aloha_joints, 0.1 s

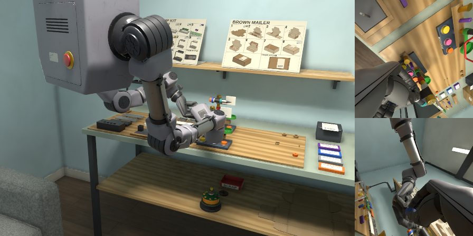R joints 16 -9 78 93 -58 -121, 587 51 954, 69 63 -35, -11 57 81, 5, tips 15 36 124, 21 55 126, 5 57 125, -12 43 56, -28 40 51. L joints 31 -4 74 42 -81 118, 654 61 957, 41 -91 -2, 1 -2 100, 0, tips 15 -39 123, 21 -50 125, 5 -52 125, -12 -42 57, -28 -40 52. Torso joints 591. Base. Camera -492 -821 1377, 70 65 -30, 68 -73 2
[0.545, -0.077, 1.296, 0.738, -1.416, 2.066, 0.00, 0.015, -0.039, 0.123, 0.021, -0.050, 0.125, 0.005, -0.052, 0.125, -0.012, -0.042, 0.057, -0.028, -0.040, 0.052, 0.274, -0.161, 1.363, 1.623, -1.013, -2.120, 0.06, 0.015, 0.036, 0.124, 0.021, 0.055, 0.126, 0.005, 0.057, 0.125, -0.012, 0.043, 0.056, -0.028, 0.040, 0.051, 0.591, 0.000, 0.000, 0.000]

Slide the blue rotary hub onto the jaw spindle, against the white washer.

[0.546, -0.078, 1.296, 0.738, -1.416, 2.067, 0.00, 0.015, -0.043, 0.122, 0.021, -0.047, 0.124, 0.005, -0.049, 0.124, -0.012, -0.042, 0.058, -0.028, -0.039, 0.053, 0.273, -0.161, 1.367, 1.615, -1.014, -2.116, 0.00, 0.016, 0.051, 0.119, 0.020, 0.047, 0.122, 0.005, 0.050, 0.122, -0.012, 0.042, 0.056, -0.027, 0.040, 0.051, 0.591, 0.000, 0.000, 0.000]
